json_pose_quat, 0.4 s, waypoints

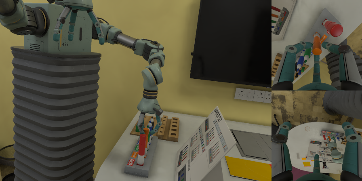R 378 -244 516, 0 0 -100, 0 100 0, 142, tips 0 -82 147, 71 41 147, -71 41 147. L 523 35 152, -1 1 -100, -7 -100 -1, 34, tips 0 25 146, 21 -12 146, -22 -13 146. Base. Camera 957 -818 534, -50 84 -21, 85 52 9
{"right": {"position": [0.378, -0.244, 0.516], "rotation": [0.001, 0.000, -1.000, 0.000], "gripper": 0.142, "thumb": [0.000, -0.082, 0.147], "index": [0.071, 0.041, 0.147], "middle": [-0.071, 0.041, 0.147]}, "left": {"position": [0.523, 0.035, 0.152], "rotation": [0.003, -0.999, 0.034, 0.007], "gripper": 0.034, "thumb": [0.000, 0.025, 0.146], "index": [0.021, -0.012, 0.146], "middle": [-0.022, -0.013, 0.146]}, "base": [0.000, 0.000, 0.000]}

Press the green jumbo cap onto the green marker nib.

{"right": {"position": [0.377, -0.244, 0.516], "rotation": [0.001, 0.000, -1.000, 0.001]}, "left": {"position": [0.505, 0.060, 0.213], "rotation": [0.001, -0.999, 0.034, 0.007], "gripper": 0.042, "thumb": [0.000, 0.029, 0.146], "index": [0.024, -0.015, 0.146], "middle": [-0.025, -0.015, 0.147]}, "base": [0.000, 0.000, -0.001]}
